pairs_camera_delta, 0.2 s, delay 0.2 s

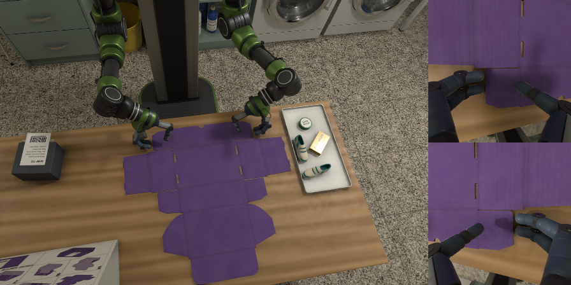R -200 3 1083, 26 67 70, -95 30 6, 48, tips 0 -33 130, 12 32 131, -12 32 131. L 123 -38 1121, -24 73 64, -96 -6 -29, 48, tips 0 33 130, 12 -32 130, -12 -32 130. Base. Camera 1010, 6 -42 -91

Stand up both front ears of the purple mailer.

R: position x=+11 y=+2 z=+9 rotation rx=-0.1 ry=-0.1 rz=+0.4 thumb thumb_x=+0 thumb_y=+0 thumb_z=+0 index index_x=+0 index_y=+0 index_z=+0 middle middle_x=+0 middle_y=+0 middle_z=+0 | L: position x=-13 y=+6 z=+6 rotation rx=-0.1 ry=+0.5 rz=-0.3 grip=-1 thumb thumb_x=+0 thumb_y=+0 thumb_z=-1 index index_x=+0 index_y=+0 index_z=+0 middle middle_x=+0 middle_y=+0 middle_z=+0 | base forward=+0 left=+0 turn_left=+0.0
